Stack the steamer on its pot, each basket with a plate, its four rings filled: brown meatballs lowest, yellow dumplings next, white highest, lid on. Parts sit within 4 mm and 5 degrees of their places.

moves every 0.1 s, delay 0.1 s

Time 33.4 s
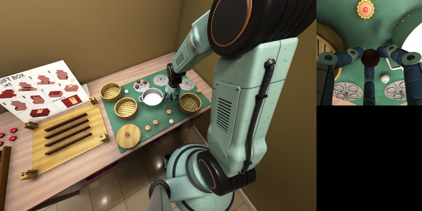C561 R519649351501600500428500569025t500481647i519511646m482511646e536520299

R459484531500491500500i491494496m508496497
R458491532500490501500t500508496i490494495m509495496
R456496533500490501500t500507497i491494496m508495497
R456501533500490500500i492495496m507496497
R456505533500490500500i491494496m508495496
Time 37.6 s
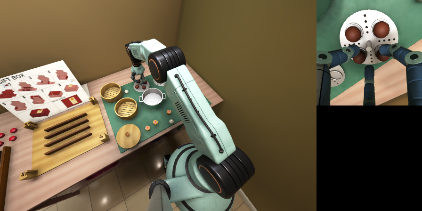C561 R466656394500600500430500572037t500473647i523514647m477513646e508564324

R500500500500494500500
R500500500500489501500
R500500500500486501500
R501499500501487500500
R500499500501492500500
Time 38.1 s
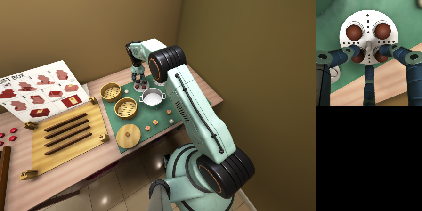C561 R466656394499600500420499560037t500473647i523514647m477513646e508563324

R500500500500497500500
hold
hold
R499503500t500506500i495497500m503498501
R499508500
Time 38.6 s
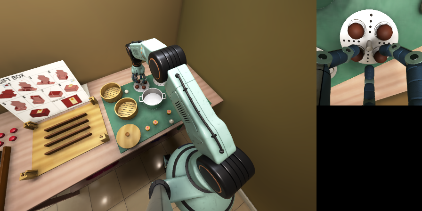C561 R466656394499600500417499556037t500474647i523514647m477513646e508563324

R500512501500499500500t500506500i495497500m504498500
R500513501500498500500t500506500i495497500m505497500
R500512500500498500500t500506500i495497500m505497500
R500510499500498500500t500506500i495497500m505497500
R500508500t500506500i495497500m505497500
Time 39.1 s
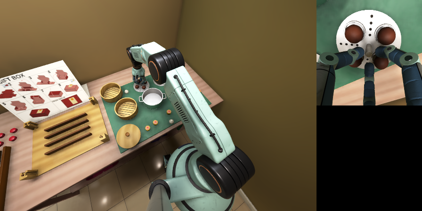C561 R466663394500600500416500554020t500484647i516509647m483510647e508567325

R500506500t500506500i495497500m505497500
R500504500t500500499i495497500m505497500
Ri499499499m505497499
Rt500505498i496497497m504498497
Rt500509497i491495495m508495495
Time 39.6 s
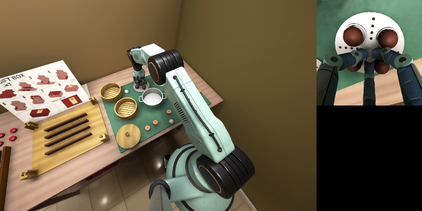C561 R466665394499600500415499553011t500486646i512507647m488507648e508567326

Rt500512495i486492492m512493492
Rt500508497i490494495m509494495
R500499500m510494495
R500494500
R500487500m510495495
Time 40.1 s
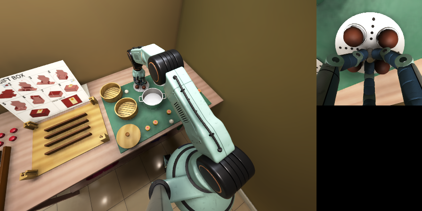C561 R466664394500600500415500553009t500489647i511507647m489507647e508567325

R499476498t500508496i489494494m510494494
R497467493
R494462483500501500500t500509496m511494494
R491463473t500510495i487493493m512493493
R488469464i486492492m513493493
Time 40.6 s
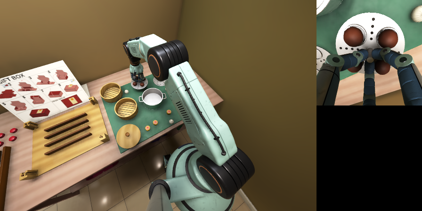C561 R464649388499600501416499554008t500490647i511507647m489507647e508557321

R485476458499501500500
R484484454t500510495
R484491453
R484497453499501499500
R484502453
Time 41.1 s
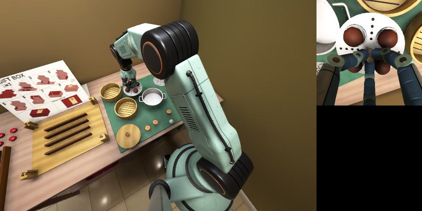C561 R456640365499600500416499555008t500490647i511507647m489507647e507539307

R484506453500501500500
R485508455
R487509460
R488510466
R491509476499501500500
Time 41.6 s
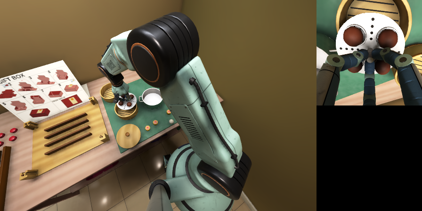C561 R447645339500600501417500556008t500490647i511507647m489507647e503532295

R495506484t500511494i486493492
R498503492
hold
hold
hold
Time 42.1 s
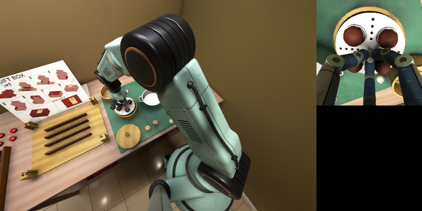C561 R446647335500600500417500557008t500490646i511507647m489507647e501532293

R500509500500501500500
R501519500500502500500
R501527501i486494492m512493493
R500530500500501500500
R500525500
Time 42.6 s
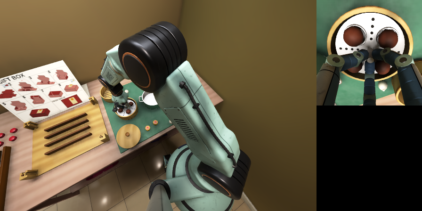C561 R446658335500600500419500558008t500490646i511508647m489508647e498538296

R500515500
R501507500
hold
hold
hold
R500500500t500505498i493497497m506497497
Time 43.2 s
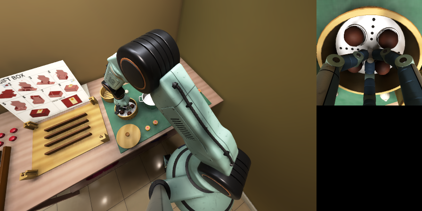C561 R446662335500600500419500559008t500490646i511508647m488508647e496540298

R500501500t500501500i499500500m501500500
Rt500498500i502501500m498501500
R500500499t500496500i503502500m497502500
R500495499
R500488500i502501500m498501500
R500478500t500498500i501500500
R500472500t500498500m501499500
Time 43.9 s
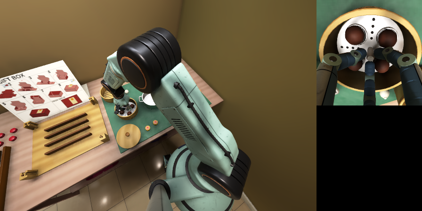C561 R446659335500600500419500559017t500486647i514510647m485510647e498537296

R500473500i500499500
R500481500
R500490500
hold
hold
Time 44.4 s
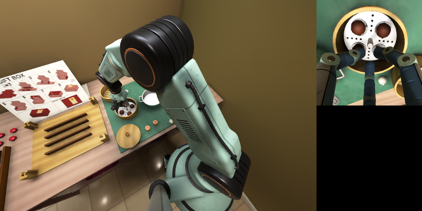C561 R446648335500600500419500558017t500484647i514509647m486509647e501533294

hold
R497501498500504500500t500503499i496497498m504497498
R494503496500509500500t500506497i492495496m508494496
R493503496500513500500t500502499i497497498m503497498
R494502497500516500500t500499501i502500501m498501501
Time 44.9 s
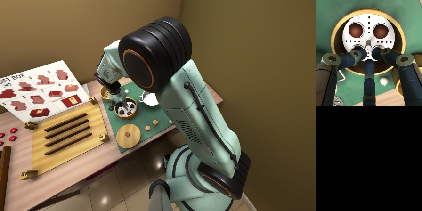C561 R444649334500600500424500566006t500488645i509506645m491505645e500533294

R495502497500518500500i504502502
R495502496500518500500
R495502496500518500500
R496502497500517500500
R496502497500517500500
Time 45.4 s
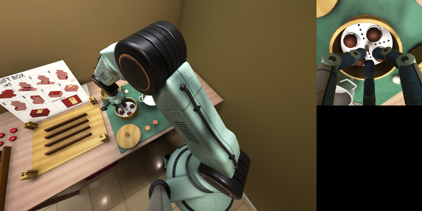C561 R441650332500600500453500588013t500486647i513507646m488507646e498535293

R495502497500518501500
R495502496500518500500
R495503496500517500500
R494503496500514500500
R494503496500510500500
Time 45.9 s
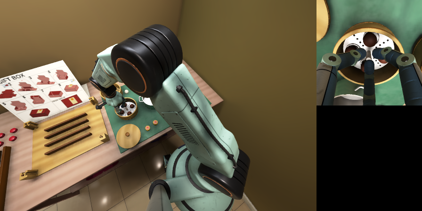C561 R439651330500600500483500599013t500486647i513507646m488507646e496536292

R496502497500505500500
R499500499500502500500
hold
hold
R500506500
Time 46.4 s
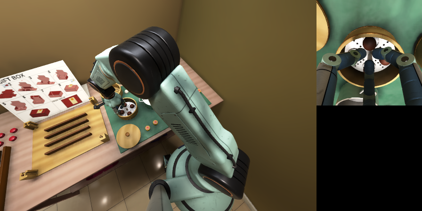C561 R438652329500600500488500599013t500486647i513507646m488507646e495536292

R500512500
R500517500
R501518500
R501515500
R500510500
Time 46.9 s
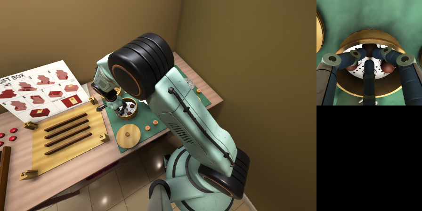C561 R438660329500600500488500599013t500486647i512507646m488507646e493540294

R500505500
hold
R499501501
hold
R498501502i502500501
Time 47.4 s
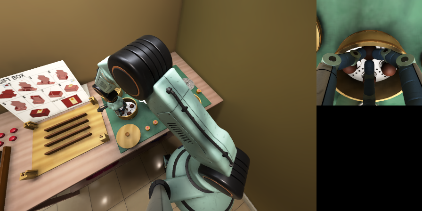C561 R438661329500600500488500599012t500486647i512507646m487507646e492541294

hold
hold
R499500501
R499495501
R499489500
